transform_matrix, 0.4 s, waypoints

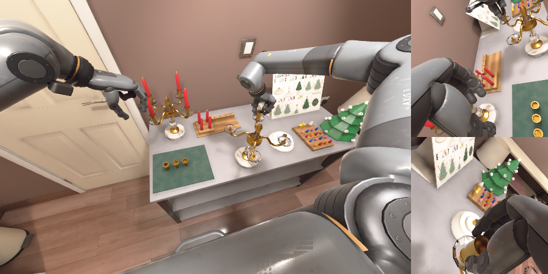R 559 -423 246, -6 -1 -100, 0 -100 1, 29, tips 17 23 124, 25 68 125, 6 69 125, -14 42 57. L 509 102 410, 2 -1 -100, -48 88 -1, 39, tips 17 -19 124, 26 -75 125, 6 -75 125, -13 -40 67. Base. Head -16 50. Camera 124 -21 685, 62 -18 -77, -27 -96 0
right matrix: 0.998 0.002 -0.057 0.559 0.002 -1.000 -0.007 -0.423 -0.057 0.007 -0.998 0.246; gripper: 0.029; thumb: 0.017 0.023 0.124; index: 0.025 0.068 0.125; middle: 0.006 0.069 0.125; ring: -0.014 0.042 0.057
left matrix: -0.876 -0.482 0.017 0.509 -0.482 0.876 -0.008 0.102 -0.011 -0.015 -1.000 0.410; gripper: 0.039; thumb: 0.017 -0.019 0.124; index: 0.026 -0.075 0.125; middle: 0.006 -0.075 0.125; ring: -0.013 -0.040 0.067
base: 0.000 0.000 0.000
head: -0.276 0.873

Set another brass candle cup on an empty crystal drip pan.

right matrix: 0.999 0.003 -0.054 0.560 0.002 -1.000 -0.008 -0.423 -0.054 0.008 -0.999 0.246; gripper: 0.041; thumb: 0.017 0.018 0.124; index: 0.026 0.075 0.125; middle: 0.006 0.075 0.125; ring: -0.013 0.041 0.066
left matrix: -0.876 -0.482 0.015 0.509 -0.482 0.876 -0.013 0.101 -0.006 -0.019 -1.000 0.410; ring: -0.013 -0.041 0.067
head: -0.278 0.873
